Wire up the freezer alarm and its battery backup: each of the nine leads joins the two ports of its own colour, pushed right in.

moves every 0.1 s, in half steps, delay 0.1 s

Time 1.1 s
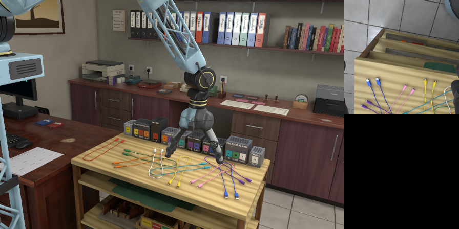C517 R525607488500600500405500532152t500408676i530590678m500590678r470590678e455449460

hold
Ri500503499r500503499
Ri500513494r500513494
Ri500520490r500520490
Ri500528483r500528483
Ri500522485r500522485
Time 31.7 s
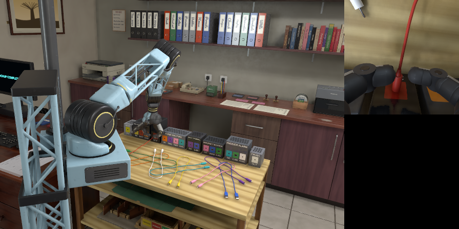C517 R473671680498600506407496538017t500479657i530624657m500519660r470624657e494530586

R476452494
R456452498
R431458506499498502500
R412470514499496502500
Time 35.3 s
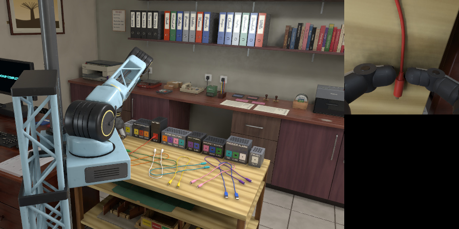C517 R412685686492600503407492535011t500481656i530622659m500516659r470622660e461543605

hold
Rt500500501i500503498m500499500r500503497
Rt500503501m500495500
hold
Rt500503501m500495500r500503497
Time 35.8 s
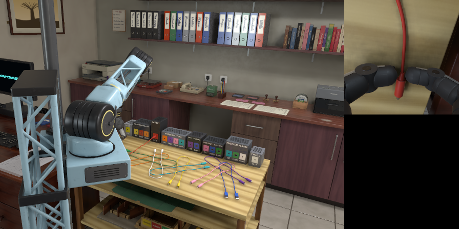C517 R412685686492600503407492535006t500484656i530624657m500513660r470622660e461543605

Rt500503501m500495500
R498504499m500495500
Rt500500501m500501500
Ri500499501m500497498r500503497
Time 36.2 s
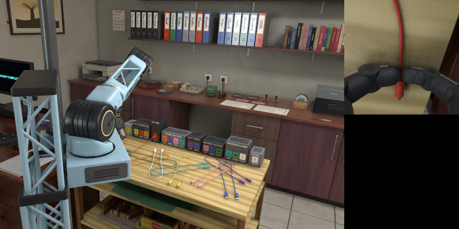C517 R412685686492600503407492535001t500486657i530625657m500510661r470621660e461543605

Rt500502499i500494505m500494496r500500499
Rt500502500i500493506m500494498r500498502
R498502499i500492506m500495498r500498502
R498496499i500492506r500499501
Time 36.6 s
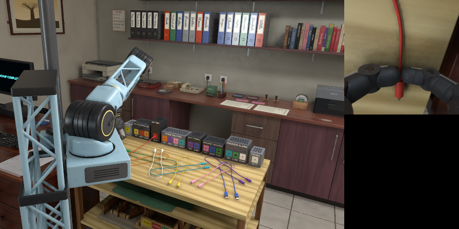C517 R412685686492600503407492535000t500486657i530618662m500509660r470617664e461543605

R498488499i500492506r500499501
R499476498i500494504
R500468500t500503499i500494504m500495498r500498501
R500460500i500494504m500496498r500497502
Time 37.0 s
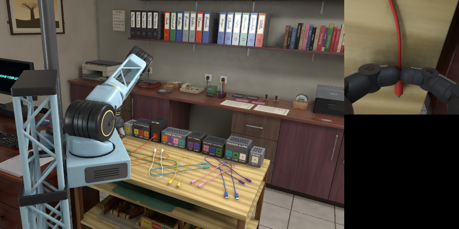C517 R412682686492600503407491535000t500486657i530610668m500508659r470616664e461541604

R500458500t500502500i500496502m500497499
R502470499t500502499i500498501r500496503
hold
Ri500501499r500497502
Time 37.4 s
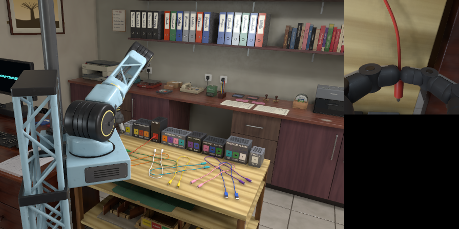C517 R412675686492600503407491535000t500486658i530606671m500508660r470612667e462536603

Rr500499500
R499498498
R508486498i500501500r500499500e513496494
R520472499500502500500r500497501
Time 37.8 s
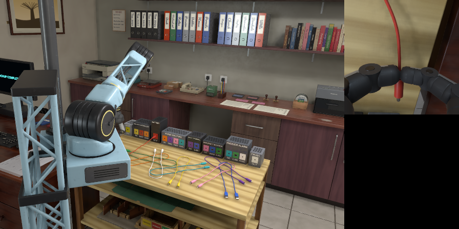C517 R412675686492600503407491535000t500486658i530607670m500508660r470610668e462536602

R541458497499504502500
R557452495
R578462489497504503500m500496498
R591480483497506503500
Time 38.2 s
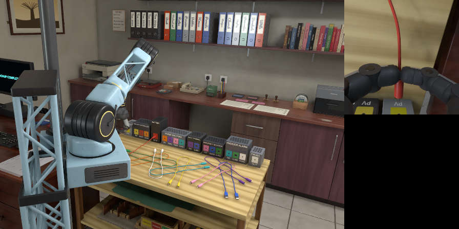C517 R421667685491600503407491537000t500486658i530607670m500508660r470607669e468532599

R594504489497506503500r500500501
R585522500
R567534511498504501500
R550536517498504501500
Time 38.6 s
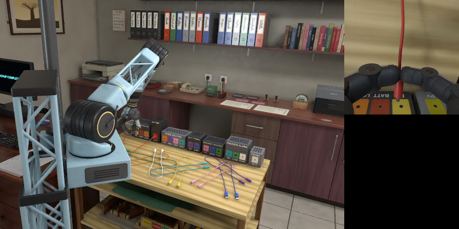C517 R441669684489599501409490541000t500486658i530607670m500507660r470607670e481533595

R535530515
R526522512
R514512506
R505506503
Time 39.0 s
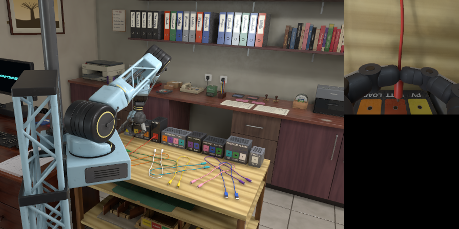C517 R447674687489599500410490541000t500486658i530607670m500507660r470607670e483539596

hold
hold
R506498509499500502500
R511500518499498502500t500504498i500501500m500494496r500501499
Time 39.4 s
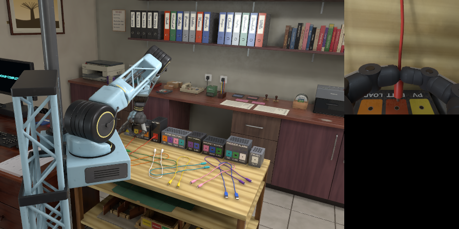C517 R447675687488599500410489541000t500486658i530607670m500507660r470607670e483540596

R513504517499498502500t500507497i500498501m500489494r500498501
R508504512t500508496i500495503m500488493r500496502
R505504511m500487492r500493504
R505506509t500508495i500494503r500493504
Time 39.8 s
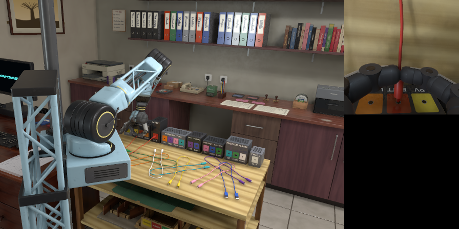C517 R449676691487599499409489541000t500487658i530604672m500507660r470603672e484544597

R505504509502498499500i500494503r500493503
R504498507504498499500i500495503r500495502
R505494509506498498500t500510494i500495502m500484490r500496502
R505490509505496496500t500512493m500482488
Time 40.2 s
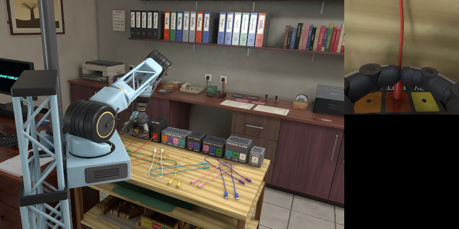C517 R449676692488599501409488539000t500487658i530598675m500507660r470596675e483544598

R505488511t500513492m500479486
R506486513504498499500t500515490i500499500m500477483
R508488514t500517489m500474481
R511488516t500518488m500473479
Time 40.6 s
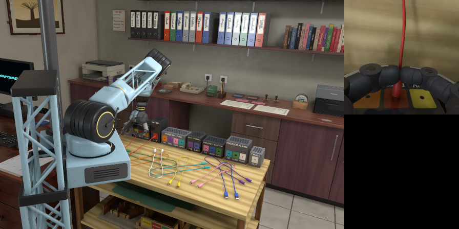C517 R449675692489599502408489538000t500487658i530595676m500507661r470595676e483543597

R512490520
R512492522t500519487m500472479
R509494518
R512494520
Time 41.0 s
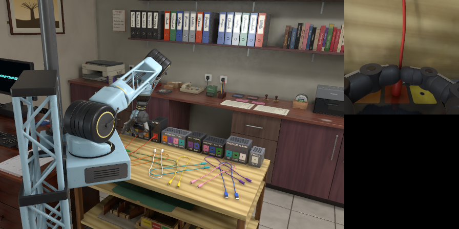C517 R450674693489599502408489537000t500487659i530595676m500507661r470595676e483544598

R512494522
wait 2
R508496512t500517488i500503499m500475481r500503498
R504496505t500508493i500513494m500488490r500508496
R501496502t500497498i500524486m500504497r500518490
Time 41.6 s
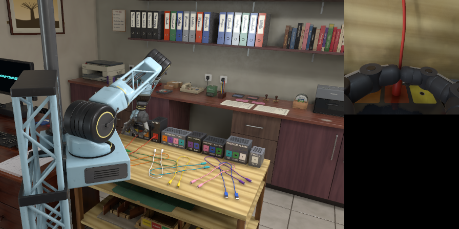C517 R450674693489599502408489537000t500487659i530596675m500507661r470596676e483543597

R499496498t500493500i500521486m500511499r500525484
R499494498t500493500i500516489m500512500r500523484
R499494496t500494500i500510492m500509501
Rt500498499m500503500r500505495
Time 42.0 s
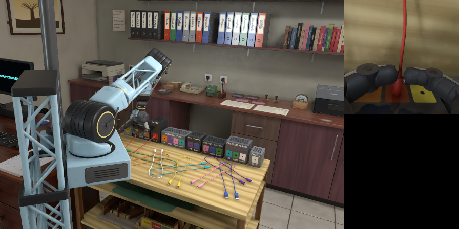C517 R450674693489599503408488538013t500481658i530620661m500517660r470622659e483542597

Rr500501499
Rm500499500r500502498
Rr500504496
R499498498r500503497
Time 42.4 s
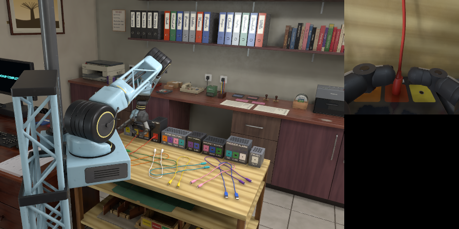C517 R450674693489599503408489538015t500480657i530625657m500518660r470623659e483542597

R499490498r500503497
R499480496t500498500m500502500
R497466490500502500500m500503500r500504496e509476487
R500458484500506500500
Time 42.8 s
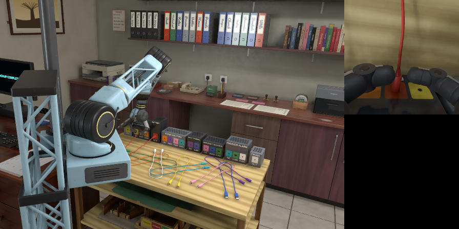C517 R449670692489599503408489538017t500479657i530625657m500519660r470622659e484539596

R504456470500514500500
R509456458500524500500
R516464444500536500500
R524474435500544500500
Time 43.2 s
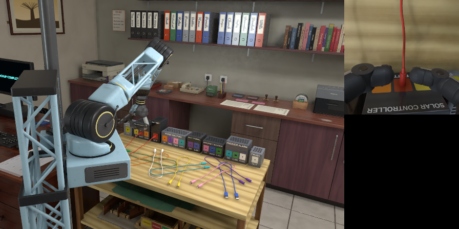C517 R451661684490599505416489553019t500478657i530625657m500520660r470622659e485526589

R528484428498550501500
R533490423498556501500
R536494418500558500500
R535496416500558500500
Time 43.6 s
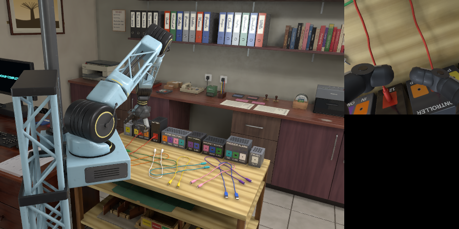C517 R457659668493599509442488581019t500478657i530625657m500520660r470622659e483511580

R536498418498558501500
R536500418498560499500
R536500418498560499500
R534498418498558501500
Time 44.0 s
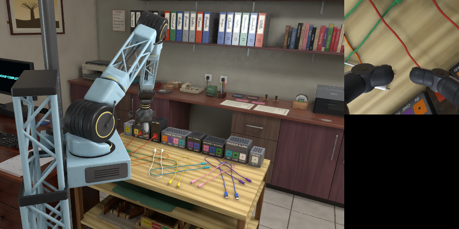C517 R465659651497599511481489598019t500478657i530625657m500520660r470622659e477498574

R536500418498558501500
R537500417498560501500
R534500418498560499500
R536500418498558499500
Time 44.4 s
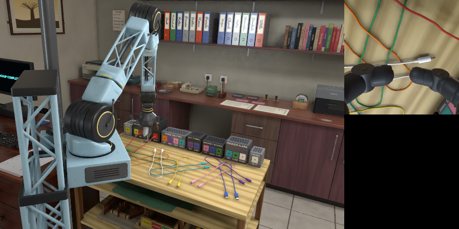C517 R472659634501599511524489596019t500478657i530625657m500520660r470622659e470490568

R534500418498558499500
R536498420498558501500
R534498420500558500500
R536500418498558501500
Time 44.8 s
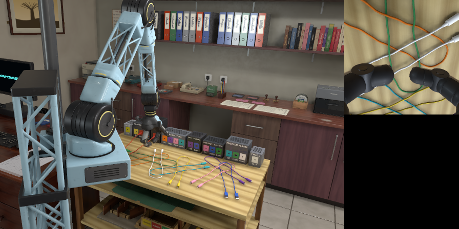C517 R480659617505599509562490578019t500478657i530625657m500520660r470622659e465485564

R536500418498558499500
R536500420498560499500
R536500420498560501500
R536500420498558501500
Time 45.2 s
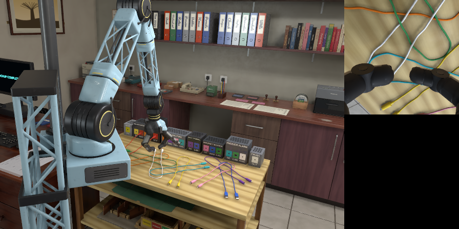C517 R487659601508600505589490545019t500478657i530625657m500520660r470622659e462481561

R537502417498558501500
R536504418498560501500
R536506420500560500500
R536510420500558500500
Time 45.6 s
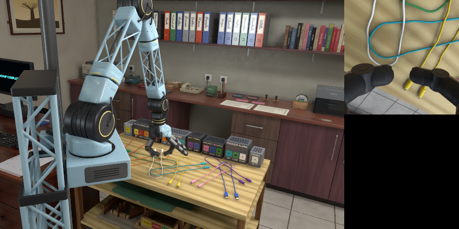C517 R495660584509600501600491503019t500478657i530625657m500520660r470622659e465480558

R535516422498556501500
R531524431498554501500
R526532443498546501500
R520536453500538500500
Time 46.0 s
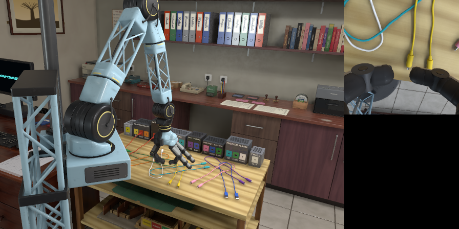C517 R500663570508600498595492469019t500478657i530625657m500520660r470622659e470481557

R514534467499528498500
R509530479499520498500
R504518491500510500500
hold
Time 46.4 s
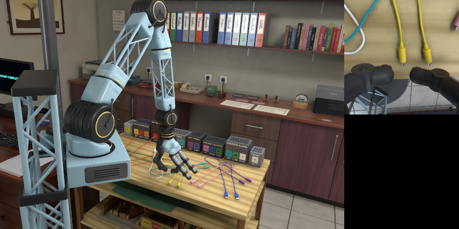C517 R503670564508600496587491452019t500478657i530625657m500520660r470622659e477486560

hold
hold
hold
hold
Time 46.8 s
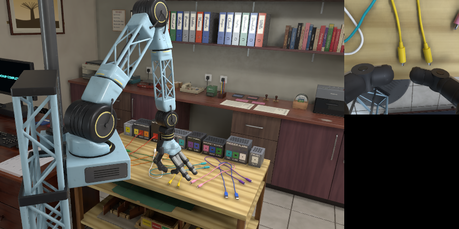C517 R503670564507600496587492451019t500478657i530625657m500520660r470622659e479487560

R506514507500498500500t500503500m500497500r500503498
R511530516500494500500t500502500m500498499r500502498
R516544521498492501500t500504499i500497503m500495498r500499501
R514548521500492500500t500501500i500499500m500498500r500501499
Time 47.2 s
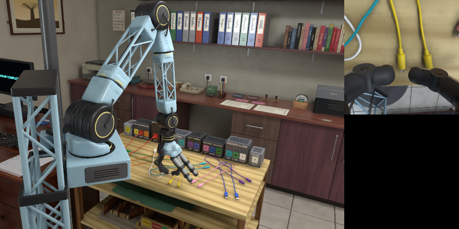C517 R505674566507600496588492454016t500480657i530625657m500519659r470624658e481490562

R510546514t500501500m500497500r500499500
R506542509t500499501i500502498m500501502r500501499
R503530503t500501500i500501499m500498500r500502498
R501520502t500500501i500501499m500501501r500505496
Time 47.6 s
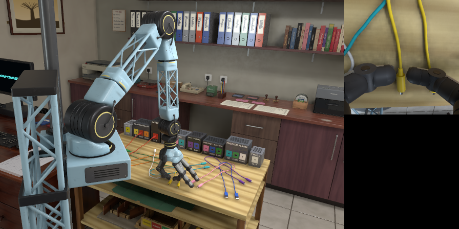C517 R506684569507600496589492456013t500481658i530624657m500516660r470621660e487500569

R500510500r500505496
R502506499r500503497
hold
Rr500501499
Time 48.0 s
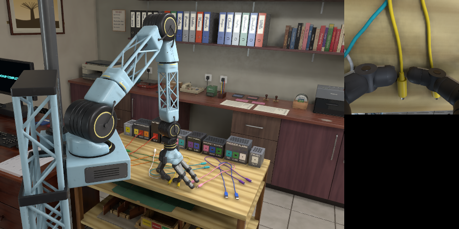C517 R506685569507600496590492456012t500482657i530624657m500517660r470623658e488501569

Rt500500502m500498500r500502498
Rt500503502m500495500
Rm500495500
Rt500503501m500495500
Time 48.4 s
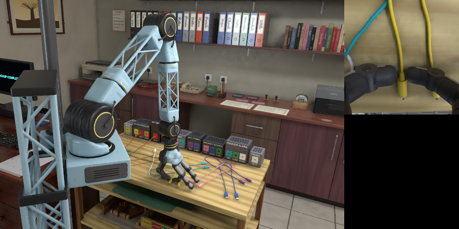C517 R506685569507600497590492456008t500483657i530624657m500514660r470622660e488501569

Rt500503501m500495500
Rm500495500
Rt500499502m500499500
Rt500500501i500499501m500496498
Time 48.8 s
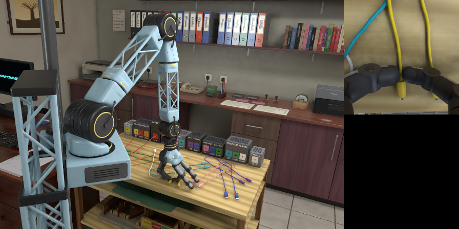C517 R506685569507600497589492456001t500486657i530624657m500510661r470621660e488501569

Rt500502499i500497503m500493496r500499500
Rt500503498i500494505m500491495r500495504
R501502498t500503499i500492506r500492506
R501496498i500492506r500494505
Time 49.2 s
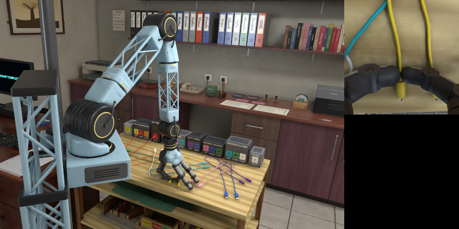C517 R506685569507600497589492456000t500486656i530620660m500509660r470615665e488501569

R501486498i500492506m500493497r500496503
R500476500t500502500i500493505m500495498r500501499
R500468500i500493504r500502498
R500462500t500503499i500494504r500503498
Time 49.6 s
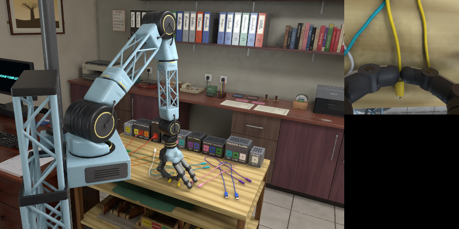C517 R507681569508600497589492456000t500485657i530610667m500508660r470608670e486497567

R500458500
R500470500i500497502
hold
hold
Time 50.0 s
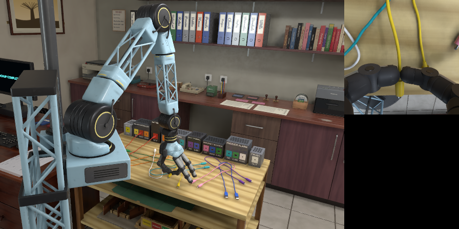C517 R507675569508600496589491456000t500485657i530606670m500508660r470613667e482492564

hold
hold
hold
hold
R500502500
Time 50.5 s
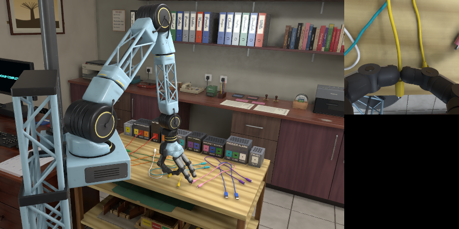C517 R507675569508600496589491456000t500485657i530605670m500508660r470613667e482492564

hold
hold
hold
R494482510500492500500
